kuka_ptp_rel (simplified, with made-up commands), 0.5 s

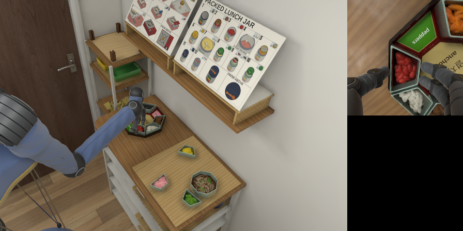R joints 19 -8 11 90 -33 -110 7, 781 -213 53, 1 0 -100, 96 27 1, 59, tips 0 -42 177, 15 40 178, -15 40 178. Torso joints 931. Base. Camera -258 -966 1369, 65 32 -69, 48 -88 4

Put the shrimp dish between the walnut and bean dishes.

PTP_REL {A1 -5.81, A2 -0.16, A3 4.07, A4 14.20, A5 4.26, A6 -1.08, A7 -21.67}
GRIP(95.0)
SET_thumb({thumb_x 0.0, thumb_y -16.6, thumb_z 0.0})
SET_index({index_x 0.0, index_y 16.7, index_z 0.0})
SET_middle({middle_x 0.0, middle_y 16.5, middle_z 0.0})
